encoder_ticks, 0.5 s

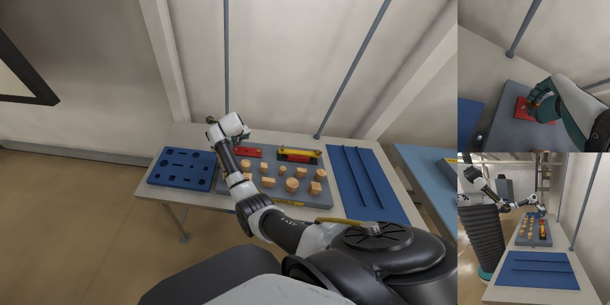R joints 31 -1 75 -27 -80 46, 584 -293 80, 0 1 -100, 69 -73 -1, 9, tips 14 33 124, 24 57 126, 6 58 125, -10 43 56, -22 42 51. Torso joints 448. Base. Head -23 49. Camera 65 -34 672, 61 -25 -75, -39 -92 0
2404,2033,2896,1738,1141,2568,9,14,33,124,24,57,126,6,58,125,-10,43,56,-22,42,51,448,0,0,2048,1788,2602

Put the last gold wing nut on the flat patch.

2387,2034,2879,1737,1179,2588,0,17,41,122,22,50,123,6,55,124,-10,43,56,-22,42,51,448,0,0,2048,1790,2603
